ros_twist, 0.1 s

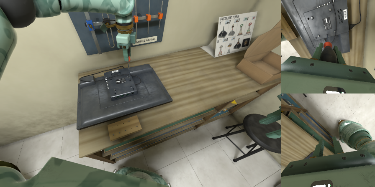R 355 -328 968, -1 1 -100, -100 0 1, 30. L 629 172 959, 2 2 -100, 100 3 2, 35. Base. Head 11 53. Camera 185 15 1261, 59 12 -80, 20 -98 0

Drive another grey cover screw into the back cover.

right_twist: {linear: {x: 0.000, y: 0.000, z: 0.000}, angular: {x: 0.00, y: 0.00, z: 0.00}}
right_gripper: {position: 0.030}
left_twist: {linear: {x: 0.004, y: 0.000, z: -0.011}, angular: {x: 0.00, y: 0.00, z: 0.07}}
left_gripper: {position: 0.000}
cmd_vel: {linear: {x: 0.000, y: 0.000}, angular: {z: 0.00}}
head: {pan: 0.00, tilt: 0.00}
